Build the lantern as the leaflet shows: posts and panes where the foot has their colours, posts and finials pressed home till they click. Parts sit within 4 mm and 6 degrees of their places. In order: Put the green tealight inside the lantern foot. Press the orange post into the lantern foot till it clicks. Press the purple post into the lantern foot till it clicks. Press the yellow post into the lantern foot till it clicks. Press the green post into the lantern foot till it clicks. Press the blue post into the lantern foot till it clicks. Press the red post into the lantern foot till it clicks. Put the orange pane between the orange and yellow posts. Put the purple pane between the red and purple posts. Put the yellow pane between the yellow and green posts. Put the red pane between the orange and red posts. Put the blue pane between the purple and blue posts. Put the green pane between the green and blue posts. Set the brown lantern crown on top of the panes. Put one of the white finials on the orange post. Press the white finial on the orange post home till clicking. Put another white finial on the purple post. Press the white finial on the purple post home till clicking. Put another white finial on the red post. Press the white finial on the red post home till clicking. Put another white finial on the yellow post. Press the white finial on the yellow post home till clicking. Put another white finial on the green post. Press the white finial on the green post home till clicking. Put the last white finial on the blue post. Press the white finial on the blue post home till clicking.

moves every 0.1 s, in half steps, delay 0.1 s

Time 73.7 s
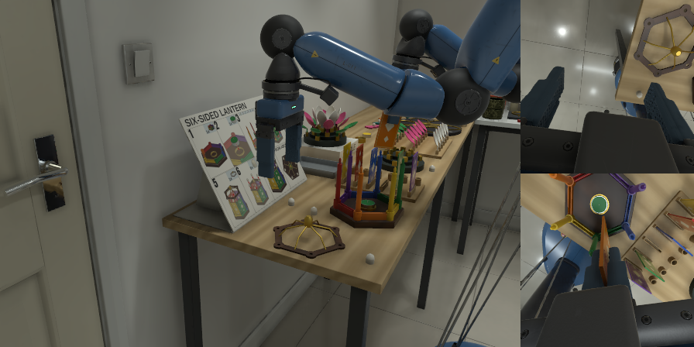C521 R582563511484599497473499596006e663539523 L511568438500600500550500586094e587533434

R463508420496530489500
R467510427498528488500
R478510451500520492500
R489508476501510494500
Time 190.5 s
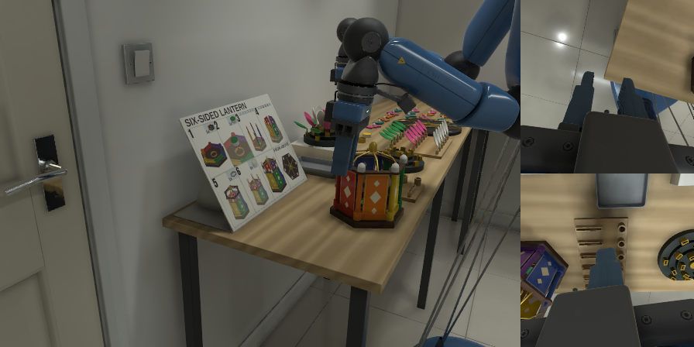C521 R565568575499600500536500593000e636533545 L540568436489599500541504591031e620540438

R498526500e500526500 L498524500e500526500
R498536500e500538500 L498536500e500538500
R500544500e500542500 L500544500e502542500
R502552500e502544500 L502554500e504542499
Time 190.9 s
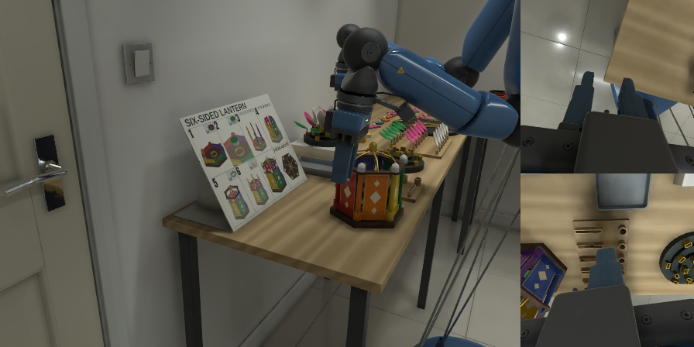C521 R565574575499600500536500593000e636538545 L540574437489599500541504591031e620545438

R502548500e502542500 L502548500e504542499
R500542500e500542500 L500542500e500542500
R500538500e500542500 L498538500e498542500
R500540500e500542500 L500540500e500542500
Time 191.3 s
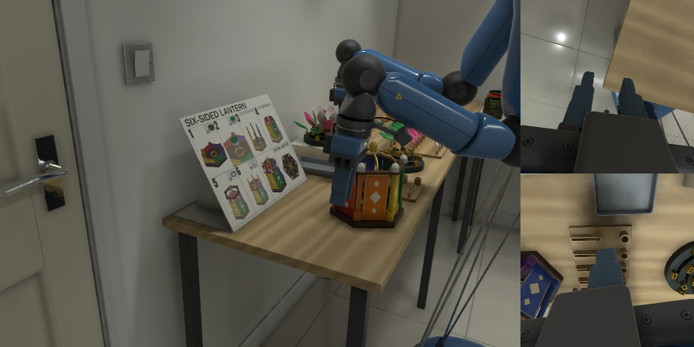C521 R565586575499600500536500593000e636550545 L540586436489599500541504591031e621557438

R500540500e500542500 L500540500e500542500
R500540500e500542500 L500540500e500542500
R500542500e500542500 L500542500e500542500
R500542500e500542500 L500542500e500542500
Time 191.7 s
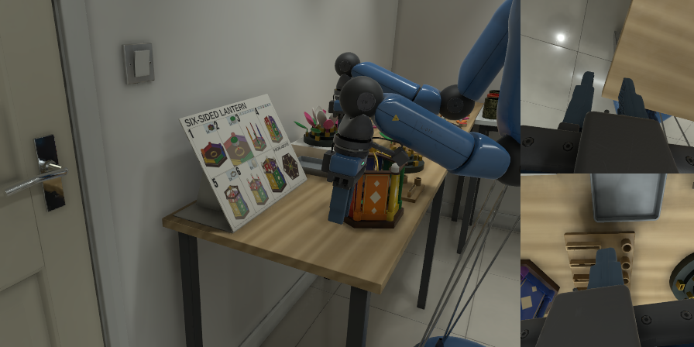C521 R565595575499600500536500593000e636559545 L540595437489599500541504591031e621566438

R500540500e500542500 L500542500e500542500
R500540500e500542500 L500540500e500542500
R500540500e500542500 L500540500e500542500
R500534500e498540500 L502534500e498542500
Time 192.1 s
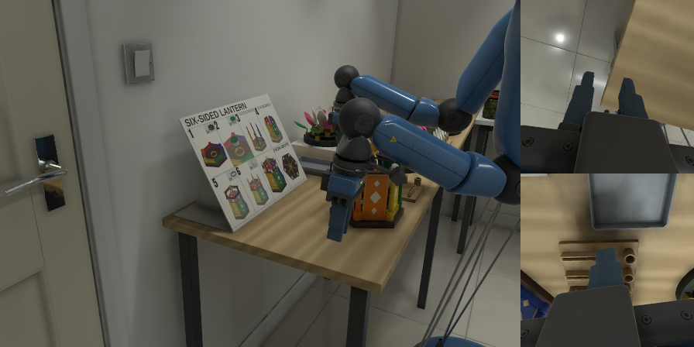C521 R565604575499600500536500593000e636568545 L540604437489599500541504591031e621575438

R500524500e496536501 L502524500e496538499
R500512500e498520500 L500512500e496522501
hold
hold
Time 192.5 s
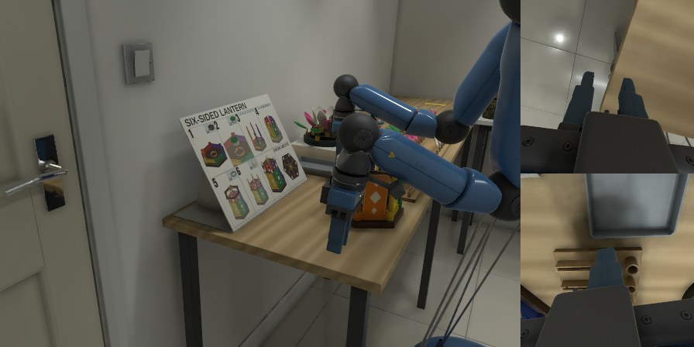C521 R565608575499600500536500593000e636573545 L540608437489599500541504591031e620581438

hold
hold
R491490504500498502531 L500500500
R475474509503496505500
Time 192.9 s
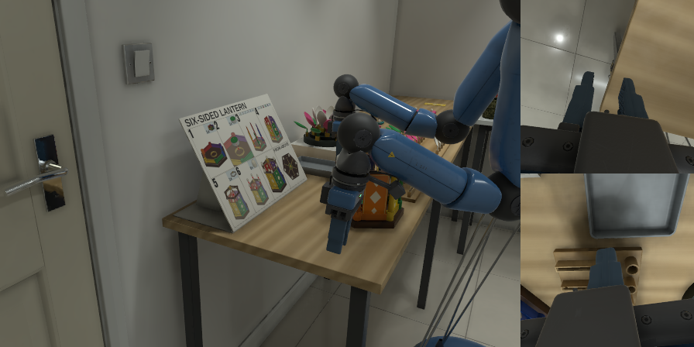C521 R564608575499600500535500594000e635573545 L540608437489599500541504591031e620580438

R456454517504494511500
R442440524505492513500
R432430528505490515500
R428428529505490515500
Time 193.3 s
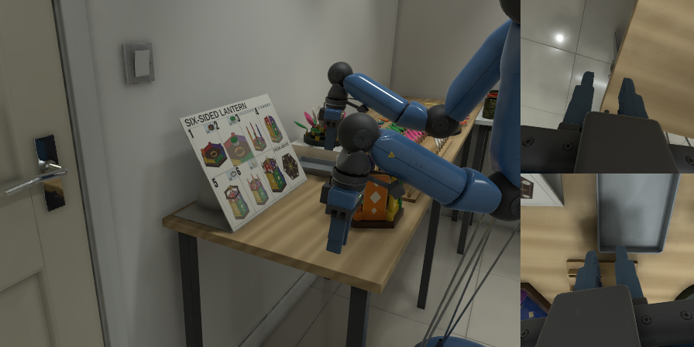C521 R554597579491600503531500595028e629570548 L540608437489599500541504591031e620580438

R428428529505490515500
R430426526504490518500
R430426526504490518500
R430426528505490517500
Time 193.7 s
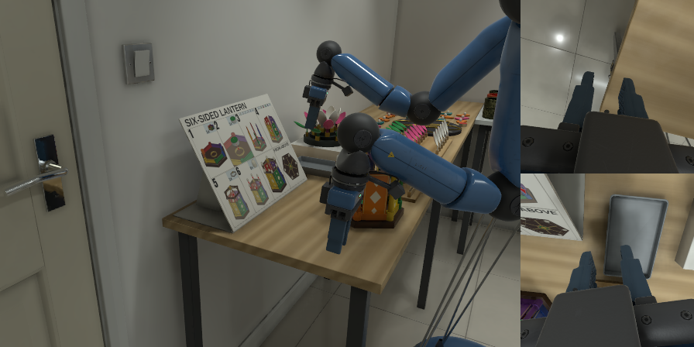C521 R539581585478597505523501597031e618561553 L540608437489599500541504591031e620580438

R430426528504490518500
R428428529504490518500
R428428529503490516500
R432434528503490516500
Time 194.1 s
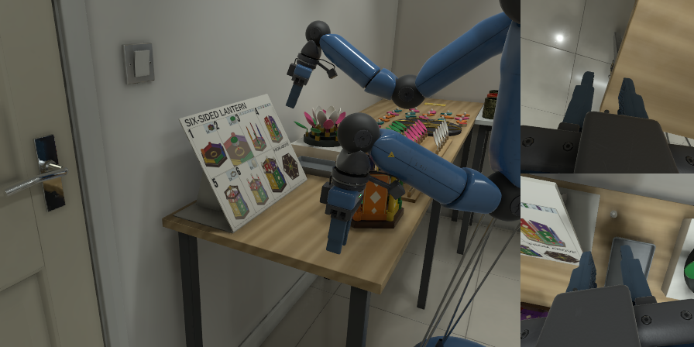C521 R523565592466594505516500599031e608551559 L540608437489599500541504591031e620580438

R440454524501492516500
R451482518500494512500
R466518513502496510500
R481550508502496508500
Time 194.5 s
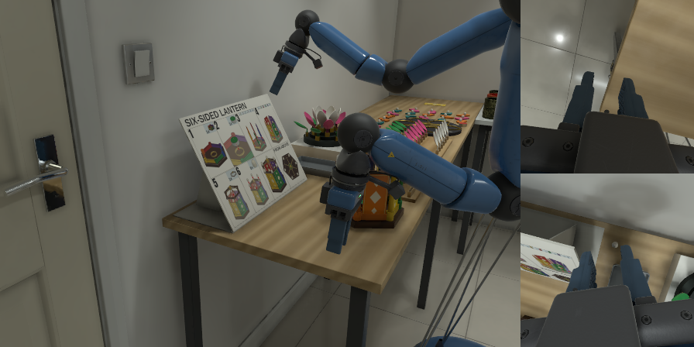C521 R510559597456590504510500600031e601540563 L540608437489599500541504591031e620580438

R493580504502496508500
R498596502502494510500
R502604500500494510500
R502606500500496508500
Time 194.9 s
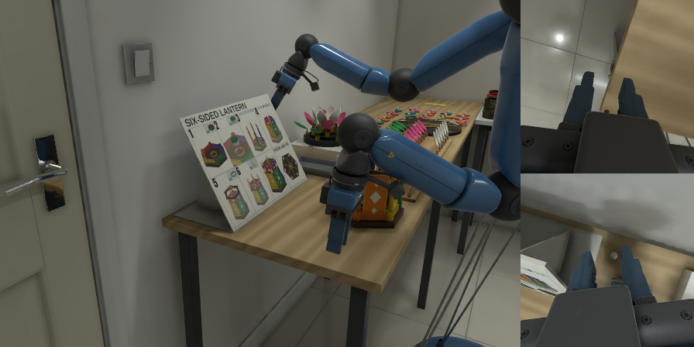C521 R509579597450587503505500600031e607549562 L540608437489599500541504591031e620580438

R502606500502496508500
R502604500502496508500
R500600498500496508500
R500594500500496508500
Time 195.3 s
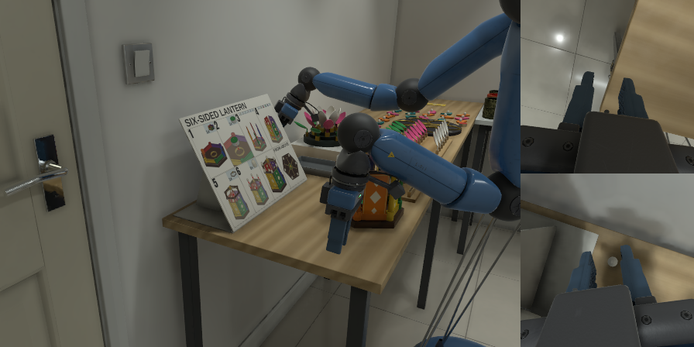C521 R509599597446584502503500600031e611553560 L540608437489599500541504591031e620580438

R502572500501496506500
R502544500501498504500
R500518500
R500504500
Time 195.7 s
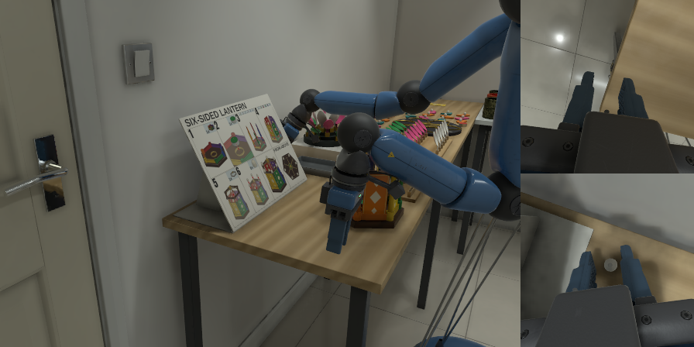C521 R509613597443582500500500600031e613555560 L540608437489599500541504591031e620580438

R500498500
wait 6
R502514500
R504528497
R502532498
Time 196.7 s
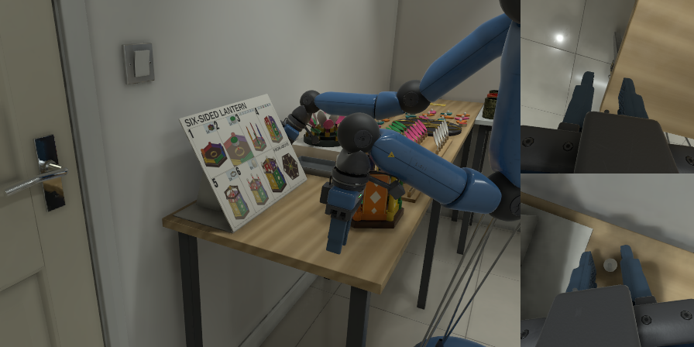C521 R509614597443582500500500600031e612554560 L540608437489599500541504591031e620580438

R500528500
R500516500500500502500
R502506500
hold
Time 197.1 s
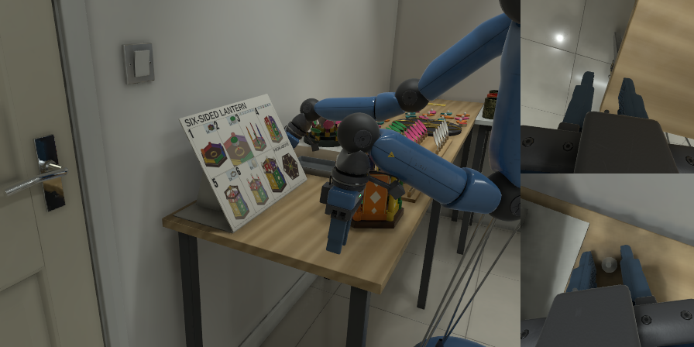C521 R509620597442582500500500600031e612554561 L540608437489599500541504591031e620580438

R500498500500500500469
hold
R500500500
hold
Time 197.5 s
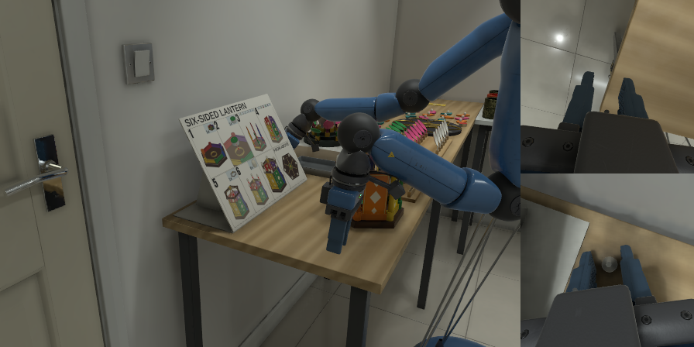C521 R509620597442582500500500600031e612554561 L540608437489599500541504591031e620580438

hold
hold
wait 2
R500496500 L500496500
R500488500e498486502 L500488500e500488500
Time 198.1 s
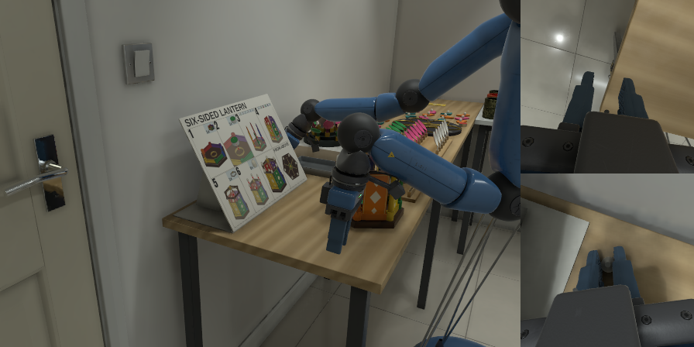C521 R509620597442582500500500600016e612554561 L540608437489599500541504591031e620580438

R500476500e498472502 L500476500e502474500
R500462500e498460502 L502464500e502462500
R502454500e500460500 L502454500e500458500
R502444500e504460499 L500444500e494458499
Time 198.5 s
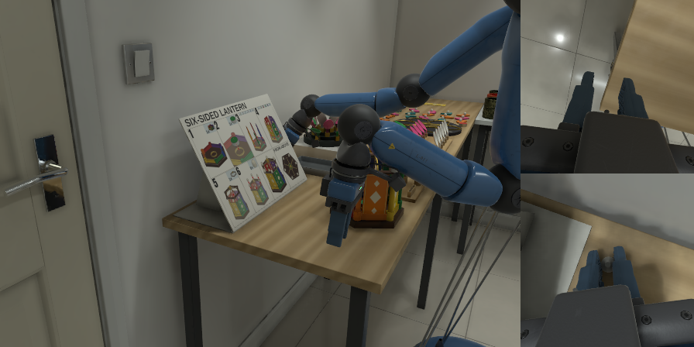C521 R509615597442582500500500600016e612549561 L540603437489599500541504591031e620576438

R502450500e502460500 L500450500e496458501
R500454500e500458500 L500456500e500458500
R500456500e498456500 L500458500e500458500
R500458500e498456500 L500458500e500458500
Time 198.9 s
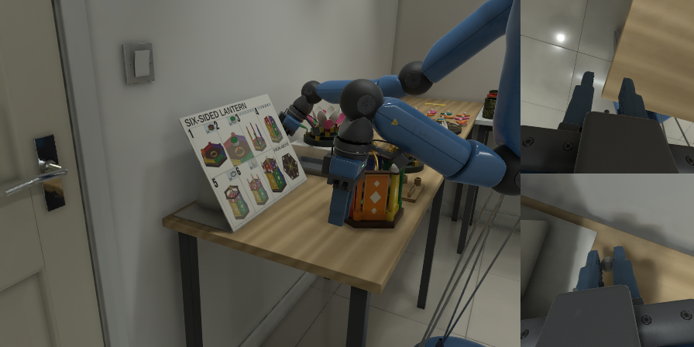C521 R509604597442582500501500600016e612540560 L540592437489599500541504591031e619566438

R500458500e498456502 L502460500e500458500
R500458500e498456500 L502460500e502458500
R500456500e498456500 L500456500e500458500
R500456500e500458500 L500456500e500458500
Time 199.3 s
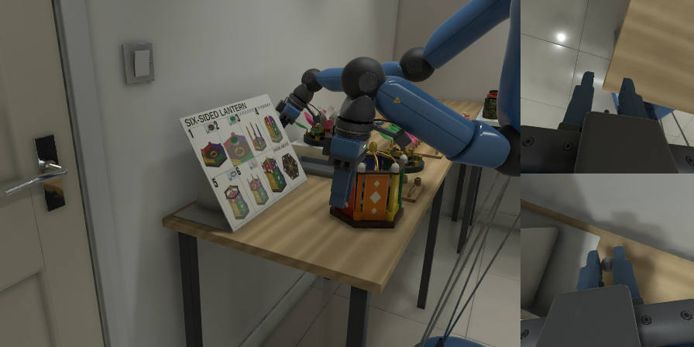C521 R509595597442582500500500600016e612530561 L540583437489599500541504591031e620557438

R500458500e500458500 L500458500e500458500
R502460500e500458500 L500458500e500458500
R502460500e498456500 L500460500e500458500
R500464500e496454503 L500466500e504458499
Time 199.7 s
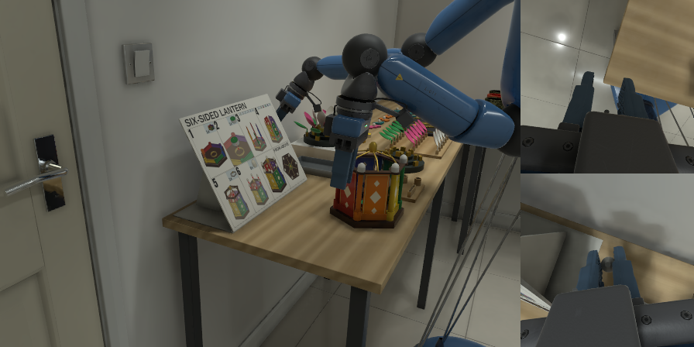C521 R509586597442582500500500600016e612521560 L540574437489599500541504591031e619547438

R500476500e496460503 L502476500e506466501
R500490500
hold
R500498500
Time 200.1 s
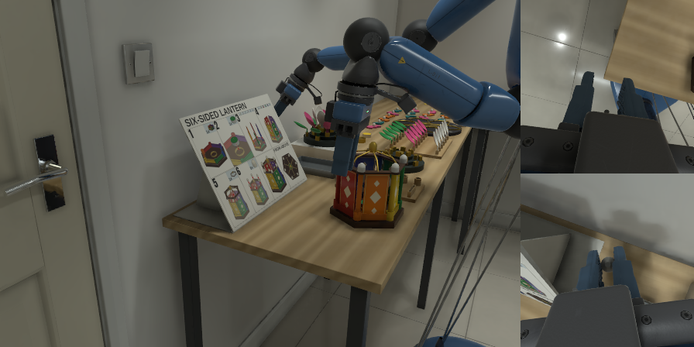C521 R509580597442582500500500600016e612513561 L540569437489599500541504591031e620540438

hold
hold
R500482500
R500462500
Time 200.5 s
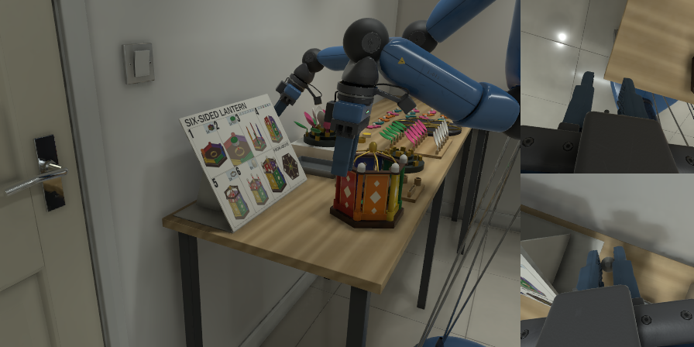C521 R509580597442582500500500600016e612514561 L540569437489599500541504591031e620540438

R500436500
R502416498
R507414493
R513426485
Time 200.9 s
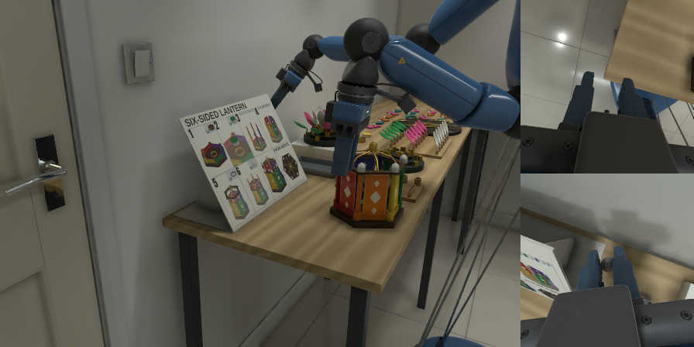C521 R509565597442582501501500600016e615517559 L540569437489599500541504591031e620540438

R527446472500498500500
R542470457500496500500
R558494442498496500500
R567510429498496500500
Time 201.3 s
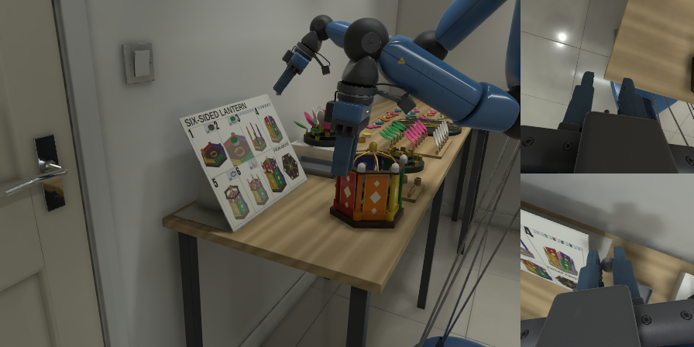C521 R515555591442582500500499600016e619522556 L540569437489599500541504591031e620540438

R571520427500496500500
R573524426500496498500
R573526424500494498500
R571526425
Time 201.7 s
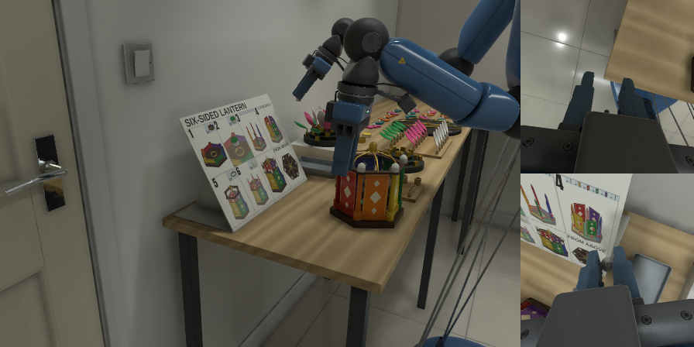C521 R530559576442582498497500600016e635532546 L540568437489599500541504591031e620540438

R571526425500496500500
R573526426498496500500
R573524426498496500500
R573522426500494500500
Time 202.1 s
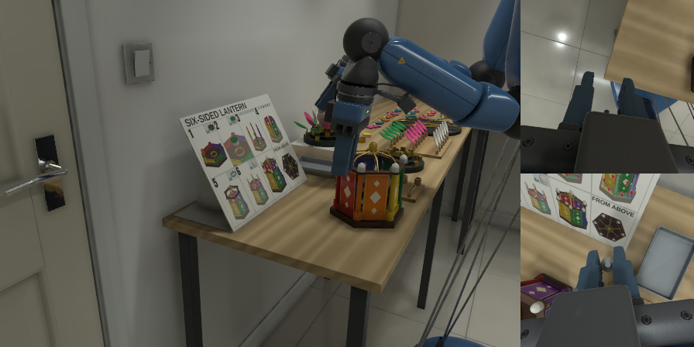C521 R546564560443582497494500600016e652539536 L540569437489599500541504591031e620540438

R571524427
R571524427500496500500
R571524427498496500500
R571524429498496500500
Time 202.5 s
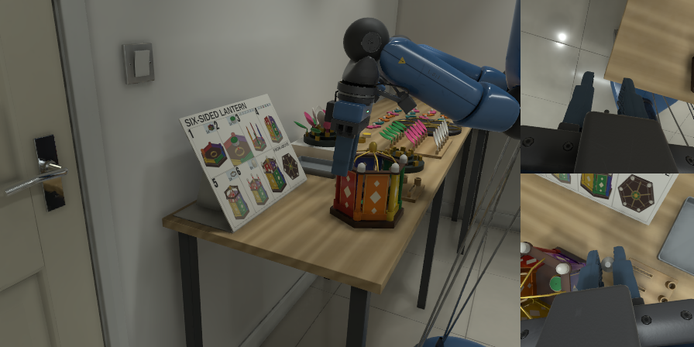C521 R562569543443582495491500600016e672541530 L540568437489599500541504591031e620540438

R570526431500496500500
R563528436500496500500
R544528454
R525524474
